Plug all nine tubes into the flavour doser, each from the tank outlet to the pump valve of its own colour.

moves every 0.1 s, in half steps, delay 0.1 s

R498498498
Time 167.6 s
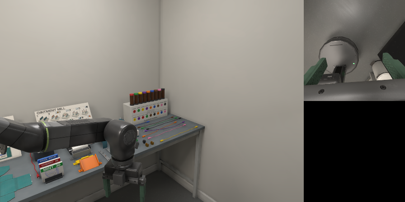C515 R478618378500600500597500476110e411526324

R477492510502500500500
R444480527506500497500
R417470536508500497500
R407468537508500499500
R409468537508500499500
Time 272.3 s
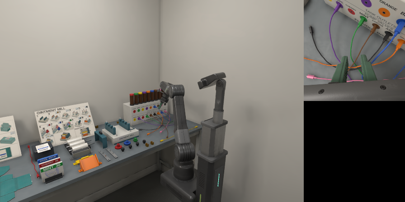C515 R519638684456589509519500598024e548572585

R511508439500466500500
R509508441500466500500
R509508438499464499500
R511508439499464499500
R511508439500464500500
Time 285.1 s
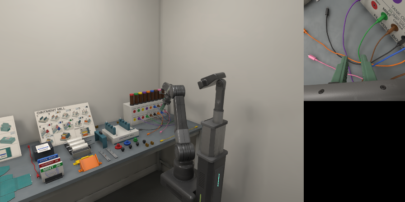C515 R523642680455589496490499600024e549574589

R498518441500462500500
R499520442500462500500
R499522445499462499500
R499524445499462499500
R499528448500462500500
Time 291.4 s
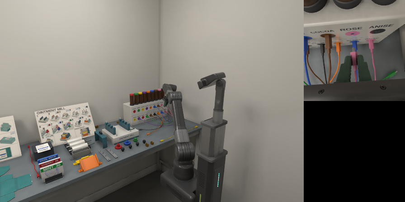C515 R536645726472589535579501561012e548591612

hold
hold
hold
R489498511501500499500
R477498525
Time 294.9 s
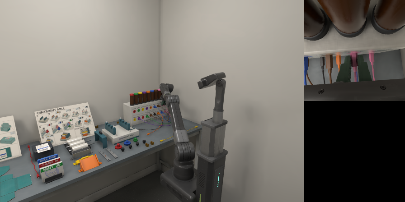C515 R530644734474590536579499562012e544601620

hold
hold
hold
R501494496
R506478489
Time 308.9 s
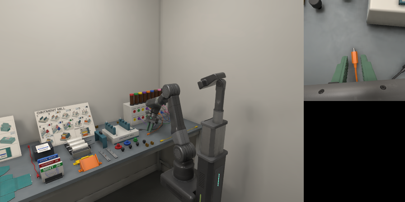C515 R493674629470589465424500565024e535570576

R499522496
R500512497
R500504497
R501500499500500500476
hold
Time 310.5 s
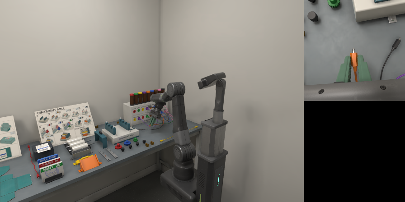C515 R500656634460589478452500588012e544564564

R543444536500538500500
R549454539500536500500
R553464543500536500500
R559476546500536500500
R560484548500536500500
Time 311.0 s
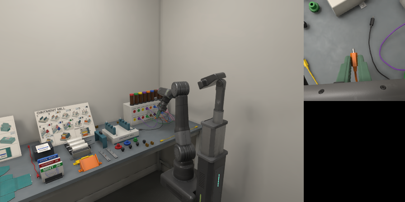C515 R513645644454589492483500599012e549563561

R557490553500536500500
R550492560501536499500
R534492567501538499500
R517490572500538500500
R497488578500536500500
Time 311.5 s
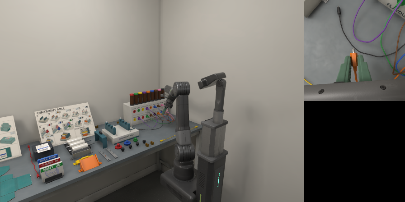C515 R526642661455589508519500598012e552564565

R482486576501536499500
R469486572503536500500
R464488569501538501500
R464492569501538501500
R462496567503536500500
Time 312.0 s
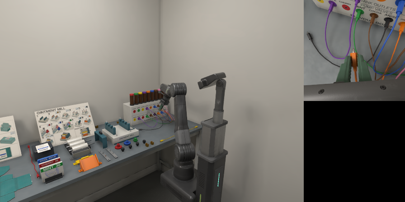C515 R519639682460589523552500586012e548568576

R461504566501536499500
R459510564500536500500
R461520560501532501500
R465524550501526501500
R480516528501514501500
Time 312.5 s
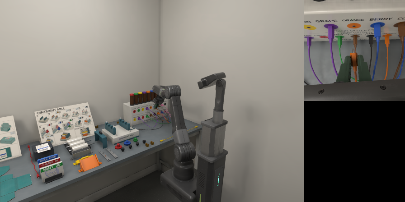C515 R508643700470589535576500565012e540574588

hold
hold
hold
hold
hold
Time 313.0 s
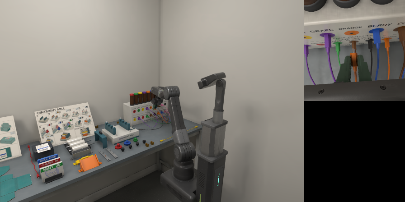C515 R507644703471589536579500562012e538576591

R487498513500500497500
R476498524
R474500525
R481498521
R484496521
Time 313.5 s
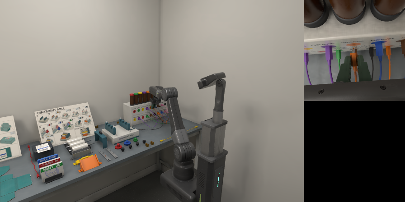C515 R502644709472589536579499562012e534581596

R481498521
R478498524
R476500529
R477500528
R483500520
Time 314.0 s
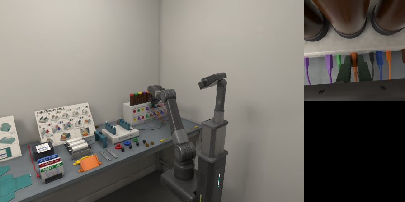C515 R500644711474591533579500562012e532585601

R493498507507500504500
R501498496506500503500
R503498494
hold
R500498494
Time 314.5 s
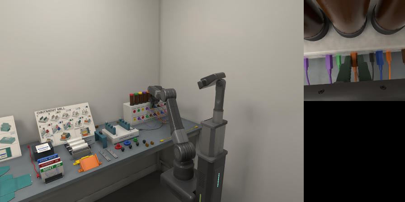C515 R500644711473590535579499561012e533583599

hold
R500498494500500500512
hold
hold
hold
R503494494
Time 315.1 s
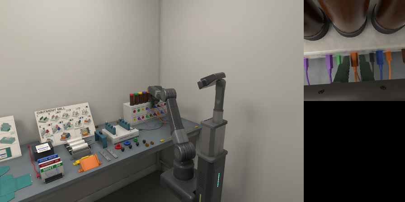C515 R500645711473590536579499561024e533583599

R509478489
R513460476500498500500
R506454446500490500500
R493458418500482500500
R472468405500478500500
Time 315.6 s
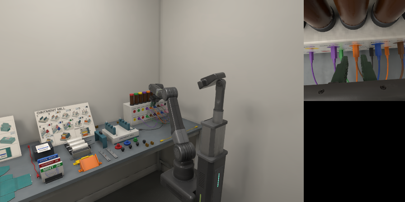C515 R502638704472590534577499564024e535578593

R455482402500478500500
R445492403500478500500
R442494403500476500500
R439496403499476501500
R439496403499478501500
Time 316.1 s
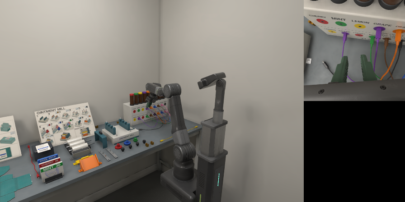C515 R488633675465589527559499580024e538567570

R441496404500478500500
R442496403500476500500
R442496403500476500500
R441496404499478501500
R441496404499478501500
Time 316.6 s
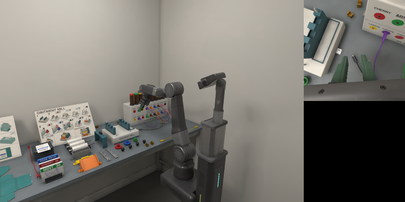C515 R473633651460589520542499591024e539564559

R442496406500478500500
R442498406500476500500
R445498409499478501500
R452498419499482501500
R461498432499486501500
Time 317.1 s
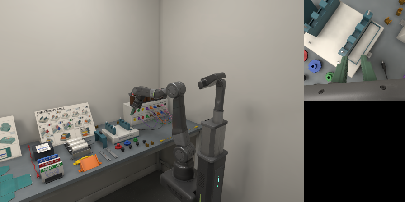C515 R455632623456589510521499598024e541562548

R478500460500492500500
R493498487
hold
hold
hold
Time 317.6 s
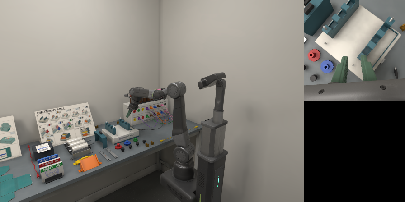C515 R451632616456589508516499599024e541561547

hold
R501500501
R503500503
hold
hold
hold
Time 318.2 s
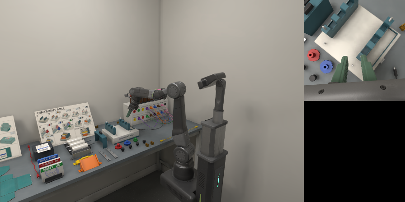C515 R451632616456589508516499599024e541561547

B500496500
B499486500
B497471500
B496458500
B496449501
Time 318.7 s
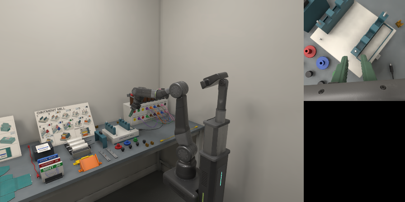C515 R461632622456589508516499599024e551561553

B495444501
B495444500
B496450500
B497460501
B497472501
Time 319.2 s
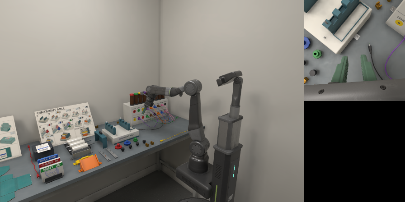C515 R483632637455589508516499599024e571561566

B498486500
hold
hold
hold
hold
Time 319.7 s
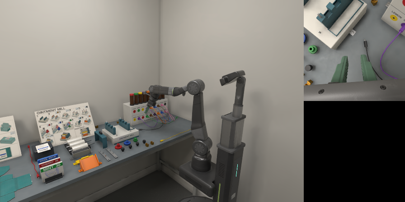C515 R487632639456589508516499599024e578561570

R481520529
R461546554
R461574554
R472586541499500501500
R483594525
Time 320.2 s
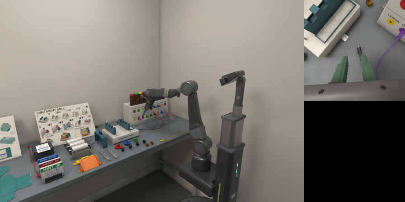C515 R480644649456589507516500599024e568564578

R488594517
R494586511
R498572507
R500540503
hold
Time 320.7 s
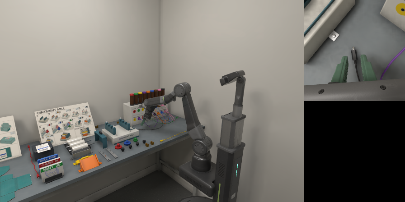C515 R477668653455589507516500599024e558570587

R501498499
hold
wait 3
R500496497
hold
hold
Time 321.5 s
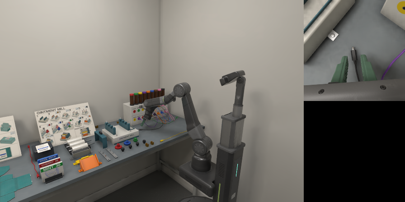C515 R477668653455589507516500599024e557570587

hold
R494522500500492500500
R489544500499486501500
R490546501
R494534500
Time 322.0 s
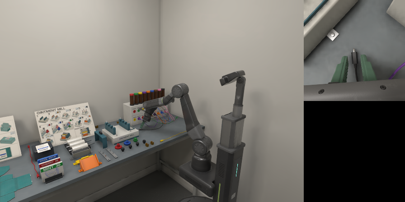C515 R475674653455589504510501600024e554572590

R497524497
R499516499
R500508500
hold
hold
R503500500500498500476
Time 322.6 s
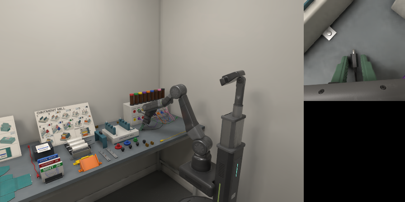C515 R474679653454589504510501600024e551574592

hold
hold
hold
hold
hold
